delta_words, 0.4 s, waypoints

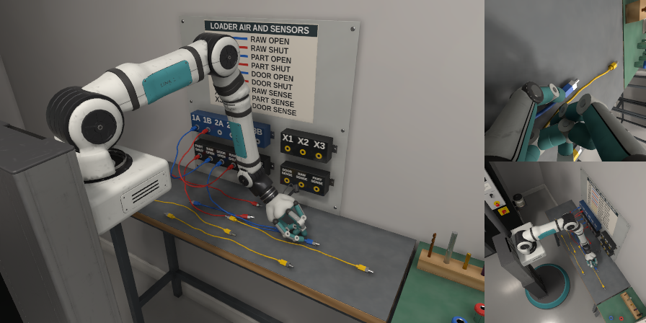R 165 738 907, 63 68 -38, -28 -26 -92, 21, tips 0 -14 145, -14 4 120, 15 22 108, -8 12 147, 20 7 92. Base. Camera 1646, -2 46 89, 100 4 0

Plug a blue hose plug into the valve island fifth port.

R right 8 down 10 near 4 tipaway 0 close 1t500501499i500500498m500500500r500500500l499499502 B499500500
